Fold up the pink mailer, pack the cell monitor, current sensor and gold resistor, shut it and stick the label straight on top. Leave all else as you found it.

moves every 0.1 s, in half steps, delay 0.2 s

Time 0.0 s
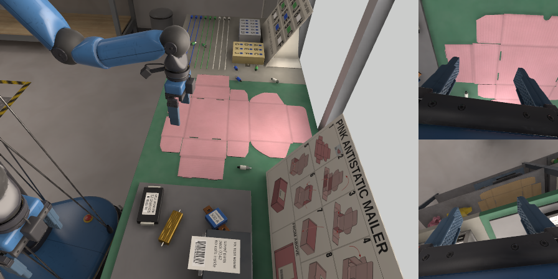C546 R415648314500600500522500597094e343615339 L480644419500600501522499597094e404600437

hold
B502503501
B506509503
B511519505
B516528508
B521537510
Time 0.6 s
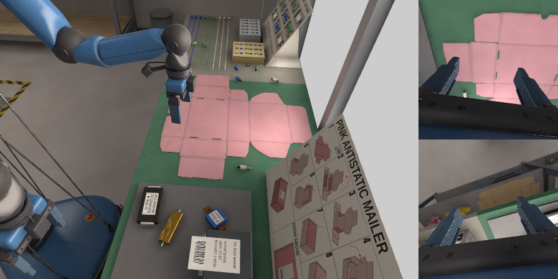C546 R418648317501600501521499598094e347615342 L483643423501600501522499598094e407600441

B525543513
B528549514
B530553515
B531556516
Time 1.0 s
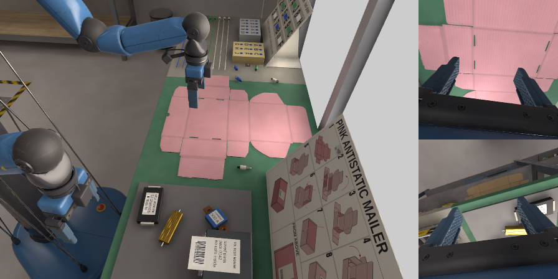C546 R436648337500600500518500598094e364615359 L497644446500600501518499598094e420600460

B531556517
B531556516
B530553515
B528550514
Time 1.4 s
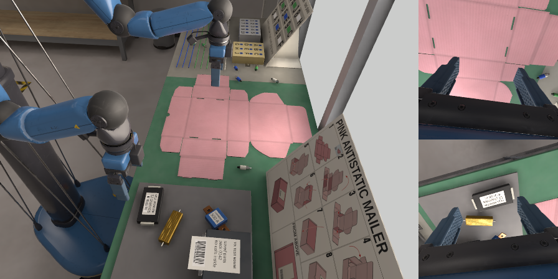C546 R458648365500600500513500599094e385615382 L514644476500600501513499599094e435600486

B525544513
B522537511
B517529509
B512521506
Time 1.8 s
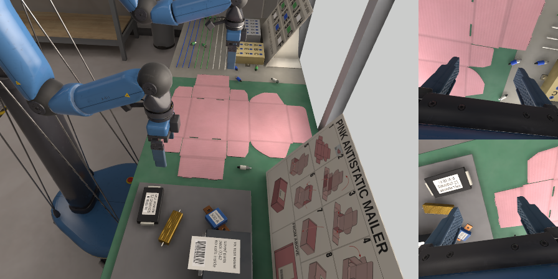C546 R475648388500600500509500600094e401615402 L526645501500600500509500600094e447600507

B507511503
hold
hold
hold
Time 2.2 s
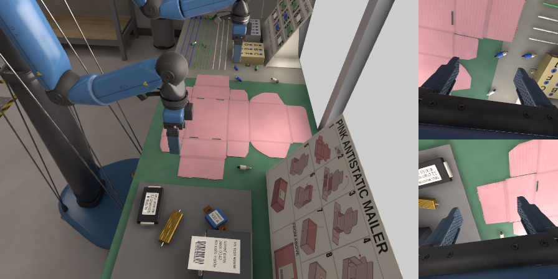C546 R480648394500600500508500600094e405615408 L530645508500600500508500600094e451600514

hold
hold
hold
R500504502 L500504502
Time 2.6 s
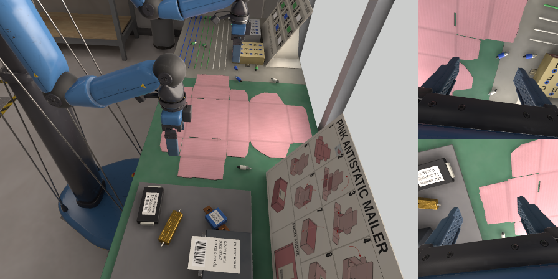C546 R480648393500600500508500600094e405615407 L529644507500600501508499600094e451600513

R500516500e500516500 L500514498e500516500
R498530498e502532500 L497528496e500532500
R498534498e502538500 L500534498e500538500
R500526498e500530500 L500526500e500528500
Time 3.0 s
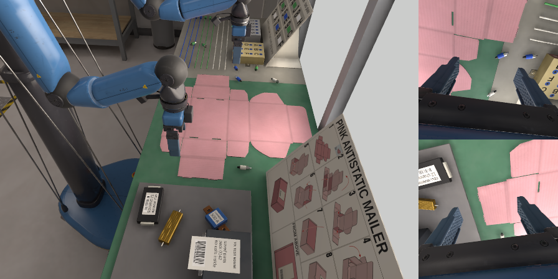C546 R480652394500600500508500600094e405618408 L529648507500600501508499600094e451603514

Re500514500 L500512502
hold
hold
hold
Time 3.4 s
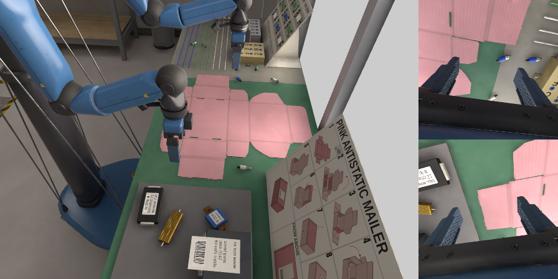C546 R480655393500600500508500600094e405622407 L529651507500600501508499600094e451607514

hold
R496504521500484498466 L498506486500518500482
R492508544497464496500 L495510472500536500500
R486510559497450496500 L493514463500548500500
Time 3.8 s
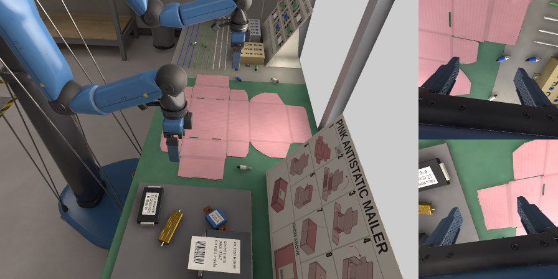C546 R479656395501600500503500600094e404622408 L529652506500600501513499599094e451607513

R484510570498444498500 L492516457500556500500
R485510574498440498500 L490516455500560500500
R484512572498438500500 L490516453500562500500
R484514572498440500500 L492518453498562500500
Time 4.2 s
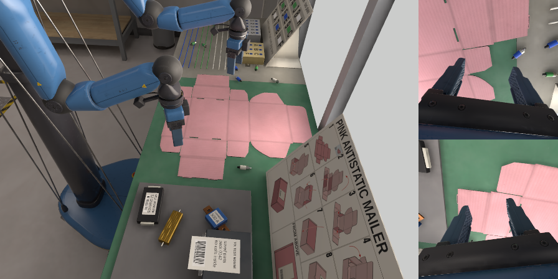C546 R476658410503600498462503592060e398623410 L527655497500600501552499585076e449608510

R485514574500440500500 L492518453498560500500
R483512574500440498500 L492518453500560498500
R485510574500440498500 L492518453500560498500
R485512574498440498500 L490516453498560500500
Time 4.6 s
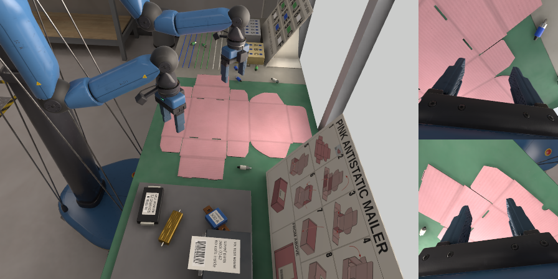C546 R473661426504600498424504565060e395623411 L526660486500600501585500552076e448608506

R484512572498440498500 L490516455498560500500
R485514566500446498500 L493518459500554500500
R489518555500456500500 L494522465500546500500
R493528538500468500500 L495534474500532500500
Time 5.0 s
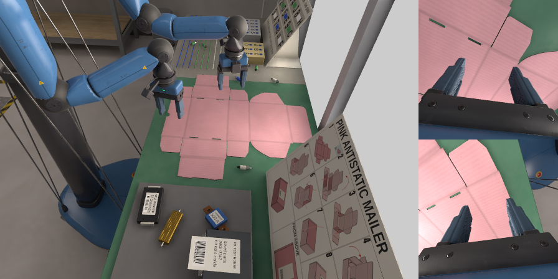C546 R469664442506600498404507526060e394623412 L523664476500600500600500510076e448607502

R494538525500480500500 L497550484500520500500
R496548513502490500500 L499558494
R499550504 L498558498498502498500
R498544500 L498548500
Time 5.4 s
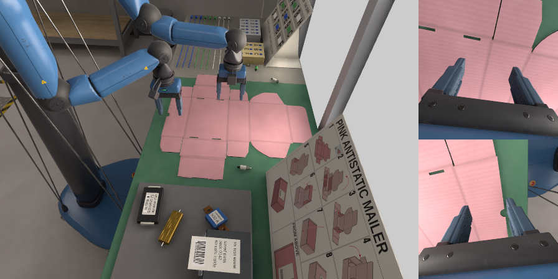C546 R468672448506600499401507508060e394623412 L523674473499600501600501492076e449606500

R498534500 L500538500
R500518500 L500526500
L498522500
R502502500 L496524501
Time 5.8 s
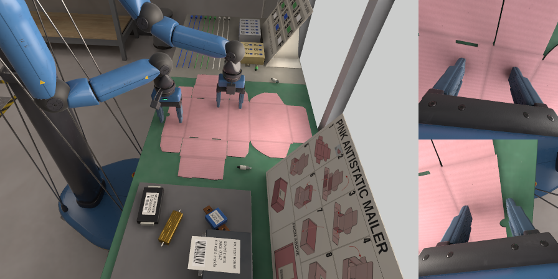C546 R468679448507600500401507508060e393623412 L523681472500600500600500492076e450605499

hold
hold
hold
hold
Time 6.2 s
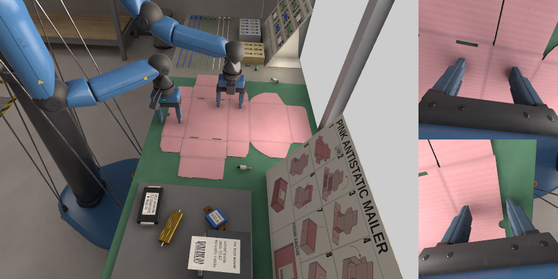C546 R467680448507600500401507508060e393623411 L523681472500600500600500492076e450605499

hold
R508500499
hold
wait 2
R506510501498500500500 L498526500
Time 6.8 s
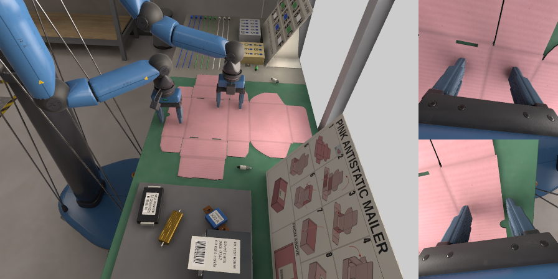C546 R468679448507600500401507508060e393623412 L523681472500600500600500492076e450605499

R508516501 L498530500
R514512500
R522506496
R526506497
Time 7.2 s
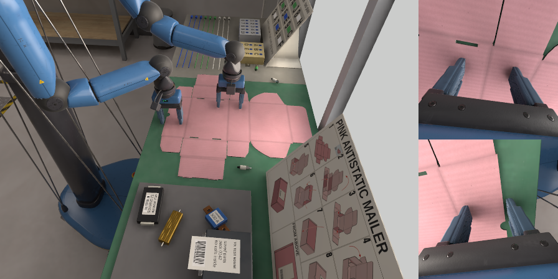C546 R468681448507600499401507508061e395623412 L523681472500600500600500492076e451605499

R524506498
R520504498
R522502498499500496500
R522496498
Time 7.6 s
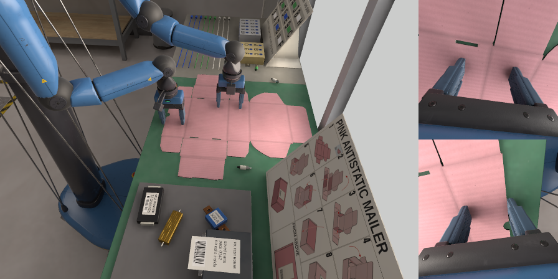C546 R470681448505600499400505508062e396623413 L523681472500600500600500492076e451605499

R522490500 L496530501
R521482502
R521474502
R525468504
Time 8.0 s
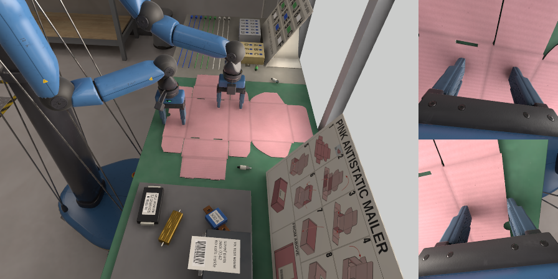C546 R471679447505600498400505507062e397623413 L524681472500600500600500493076e451605499

R529464503
R535460502502502487500
R541458503500502480500
R545460502500502478500
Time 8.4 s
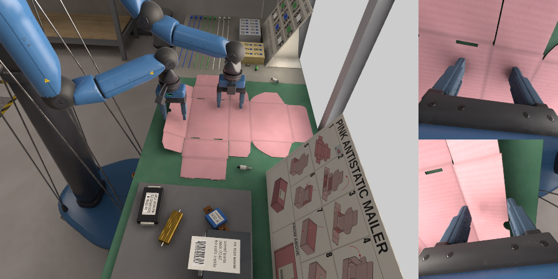C546 R473672447507600498401507507063e398623414 L524681472500600500600500493076e451604499

R551464501500502478500
R561474499500502480500
R573486499501502484500
R587504497500502490500
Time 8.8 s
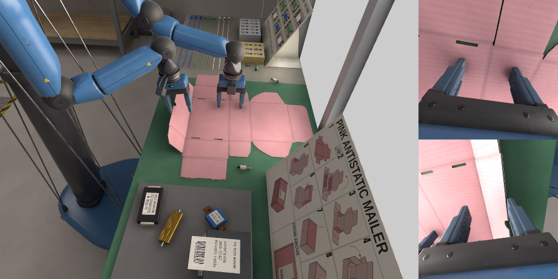C546 R480663447519598498402519507062e399622414 L524681472501600500600499493076e451604499

R597528495501502496500
R597562495500502500500
R582588495498502502500
R546594498499502504500
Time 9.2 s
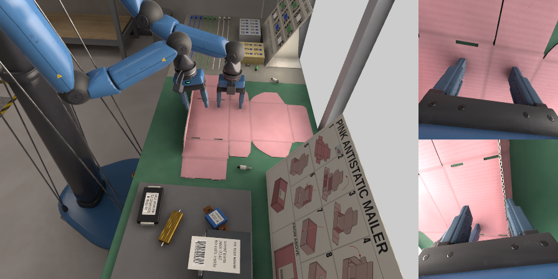C546 R498662446522598499403522507057e414620419 L523681472500600500600500492075e451604499

R534556498500502498500
R522554498
R520556498499502496500 L494530501500500502500
R518556497
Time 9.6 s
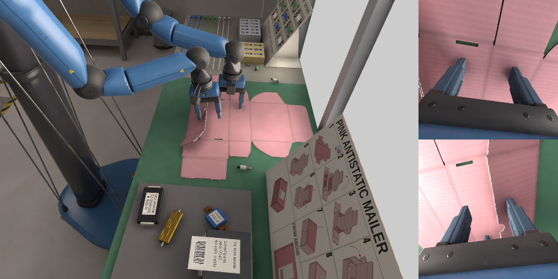C546 R504672445517598499402517507061e420618420 L523681472501600500600499492074e452604499

R514550498
R508530499499502496500
R494494501500502498500
R472464503499502504500
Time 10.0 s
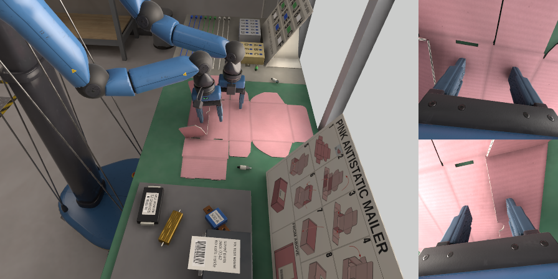C546 R505675445516599499402516507060e421617420 L523681472500600500600500492075e451605499

R446442505500500512500
R426452507502500512500
R418474506502500510500
R448492503
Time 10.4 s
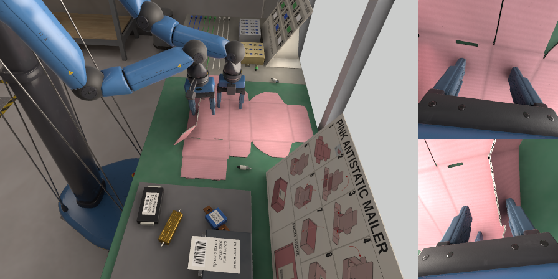C546 R493665446510600499401510508060e415620419 L523681472500600500600500492075e451605499

R484500501
hold
hold
hold
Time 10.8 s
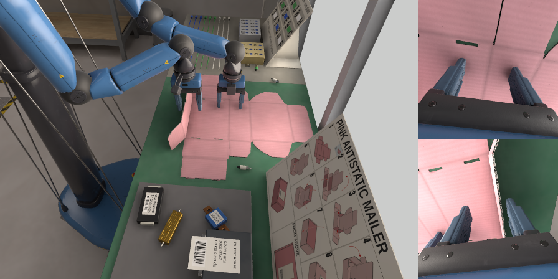C546 R486663447508600499401508508060e409621418 L523681472500600500600500492075e451605499

hold
hold
R506504499
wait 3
R492518469499500506500
R483534436500500510500
R479538427502498510500
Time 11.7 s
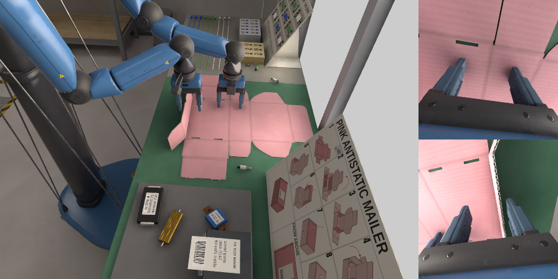C546 R486664446507600499401507507060e409621417 L523681472500600500600500492075e451605499

R481534428501498508500
R487530429499500506500
R494526434
R517518448
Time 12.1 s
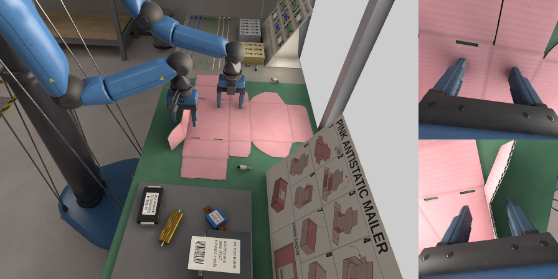C546 R480671430500600500400500507060e403622413 L523681472500600500600500492075e451605499

R538512461
R549508467
R552506471500500500500
R551508481
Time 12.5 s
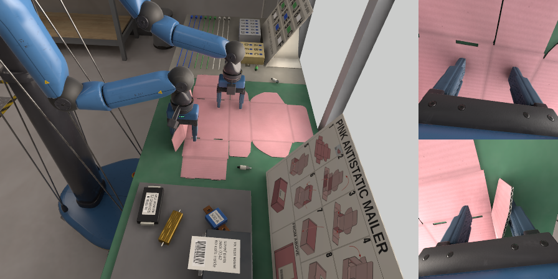C546 R484674419499600500400499507060e407622412 L523681472500600500600500492075e451605499

R552510495
R553510511
R551510523
R545512537
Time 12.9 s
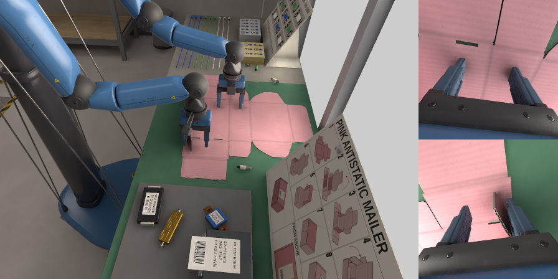C546 R494676416499600500400499507061e417619412 L523681472501600500600500492075e451605499

R537510546
R523508551
R509506551
R494508548
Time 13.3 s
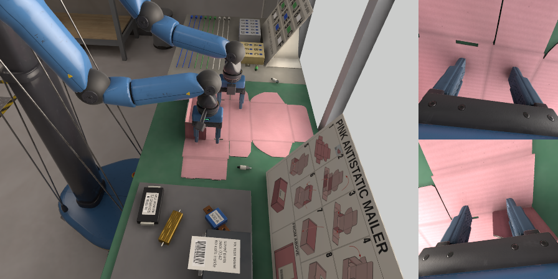C546 R502677424499600500400499506060e425616415 L524681472500600500600500492075e451605499

R485506543
R476504537
R472504527
R477504518
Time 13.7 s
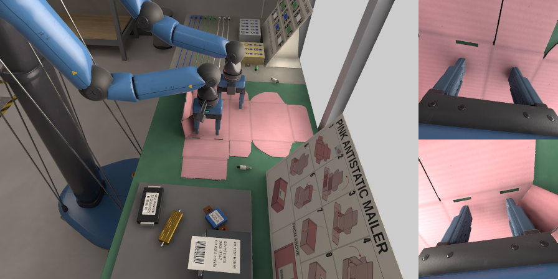C546 R500678435500600500400500507060e422617418 L524681472500600500600500492075e451605499

R483502509
R492502503
R500504502
R515504495
